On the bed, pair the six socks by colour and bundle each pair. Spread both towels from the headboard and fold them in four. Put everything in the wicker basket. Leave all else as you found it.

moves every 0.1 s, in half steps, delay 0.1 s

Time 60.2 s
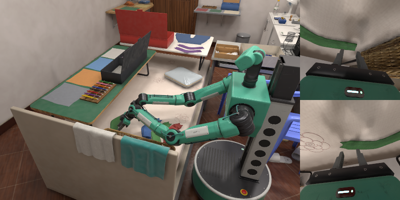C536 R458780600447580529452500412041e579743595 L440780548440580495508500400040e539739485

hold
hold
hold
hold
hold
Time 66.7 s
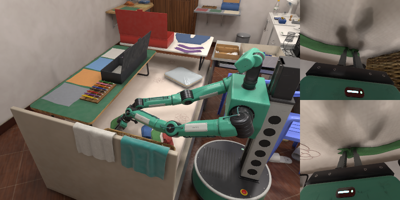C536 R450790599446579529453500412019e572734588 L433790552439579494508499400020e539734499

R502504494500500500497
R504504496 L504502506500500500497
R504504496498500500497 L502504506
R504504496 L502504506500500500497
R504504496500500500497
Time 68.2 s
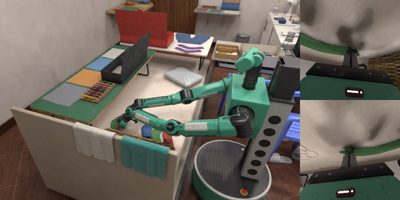C536 R449790597446579529452500412003e570731586 L433790553440580495508500400003e540733500

hold
hold
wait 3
R512492497 L510490495
R522480492 L518478493
R533472490 L531470488
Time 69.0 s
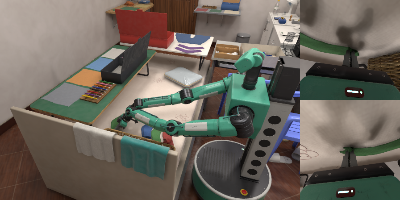C536 R450790597447580529452501412004e571732587 L433790553439579495508500400003e540734499

R545468483 L543466485
R555476480500498500500 L553476480
R559484478 L557484478
R553492480 L551492480
R539496485 L539496485
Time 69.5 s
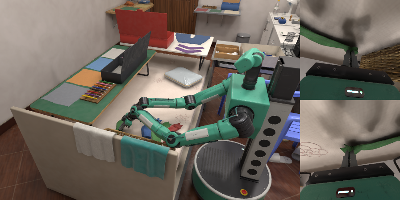C536 R460784594447580529453500412003e581751593 L443784550439579495508500400003e541746484

R522498492 L524498492
R508502497
R500502498500500500500
hold
hold
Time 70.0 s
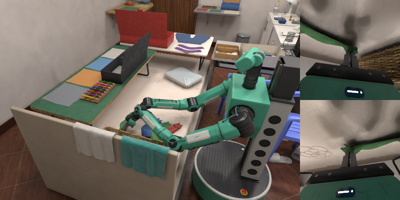C536 R467783592447580529453500412003e585755594 L450782548439579495508500400003e542749480

hold
hold
R498498496
R494500494
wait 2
R500498496
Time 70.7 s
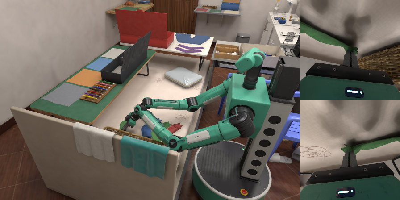C536 R466784591447580528453500412003e585755593 L450782548439579495508500400003e542749480

hold
hold
R500494498e498490502 L501504492e498492498
R500482498e498478502 L501494492e498480498
R500466498e498466500 L502472494e500466500
R502498500 L502500500
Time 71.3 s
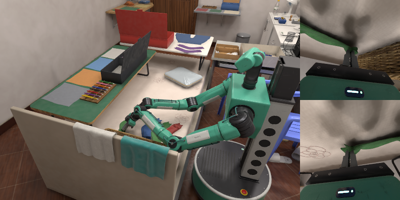C536 R466783591447580529453500412003e585754594 L449782547439579495508500400003e542748479

hold
hold
hold
hold
R514490495500500498500 L516490495
R529478490 L531480490500500498500
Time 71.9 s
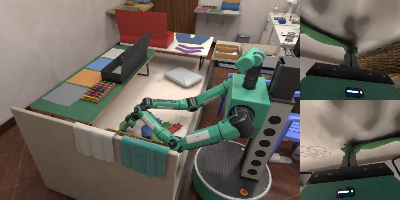C536 R466783591447580529453500412003e585755594 L450781547440579495508500400003e542748479

R547468483498500496500 L546476477500500494500
R556464476497500492500 L558478468499500492500
R488508499502500500500 L498504496500500500500 B500500500
hold
hold
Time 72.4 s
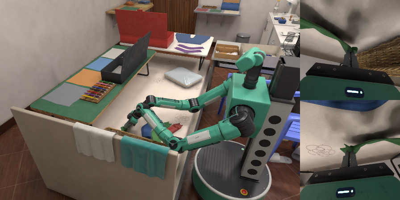C536 R471780590448581529453501412003e588758595 L453776548439579496507501400003e542749477

L502508496500500498500
hold
L500500498500500500500
Le494492494
hold
Le489484491
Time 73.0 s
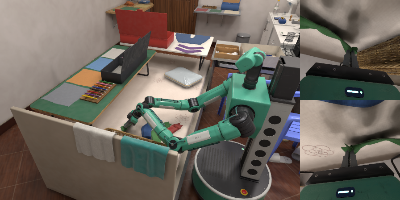C536 R470780590447580528453500412003e587757594 L453776548439579496507501400003e541748477

hold
hold
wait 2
L502498500
hold
R502494502 L502492500
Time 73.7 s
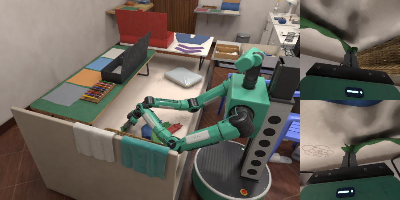C536 R470780590448580529453500412003e587757594 L453776548439579496507501400003e540746476

R502484502e498484500 L502482500e500484504
R502468500e498468498 L500468500e500468504
R502456498e498456498 L502456500e500458504
R502448500e496452498 L502450500e498454504
R500446502e496452500 L502446500e498454504
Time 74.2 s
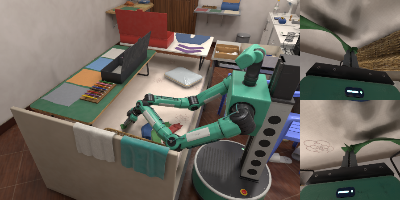C536 R470773590448580529453501412003e587752594 L453769548439579496507501400003e540741476

R500450500e496454500 L500450500e498456504
R502460500e498458498 L502458500e500460504
R502460500e500458498 L502460500e500458504
R502456500e498456498 L502456500e500456504
R502456500e498454500 L502456500e500456504
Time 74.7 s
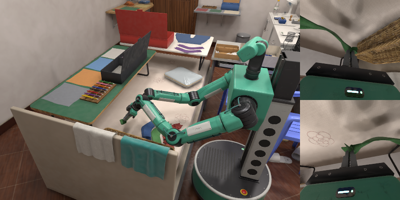C536 R470761590448580529453500412003e587741594 L453757548439579496507500400003e540730476

R502456500e498454500 L502454500e500456504
R502456500e498454498 L502456500e500456504
R502456500e498454498 L500456500e500456504
R502458500e498454498 L502458500e500456504
R502456500e498454500 L502456500e500456504
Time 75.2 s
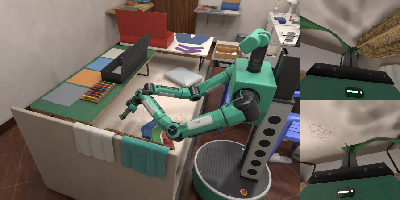C536 R470751590448580529453500412003e587730594 L453747548439579496507500400003e540718475

R502456500e498454498 L502456500e500456504
R502458502e498454498 L502458500e500458506
R502468500e500456498 L502466500e502460506
R502480500e500472500 L502480500e502474504
hold
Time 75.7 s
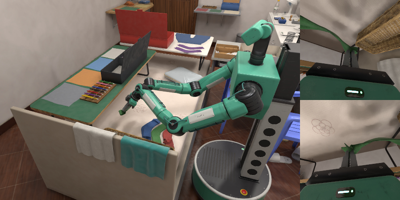C536 R470740590448580529453500412003e587719594 L453736548439579496507500400003e540708476

hold
hold
hold
hold
R512500497 L514502495
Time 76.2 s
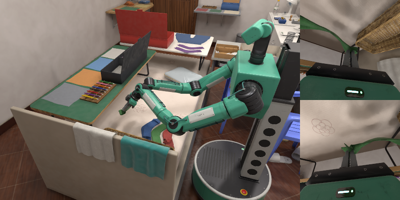C536 R470740590448580529453500412003e587718595 L453736548439579496507501400003e540706475

R525504492498500498500 L525506490500500498500
R539508485 L539514483500500496500
R547512481498500496500 L547516479500500496500
R551516478498500496500 L553522478500500494500
R553518480498500496500 L553522478
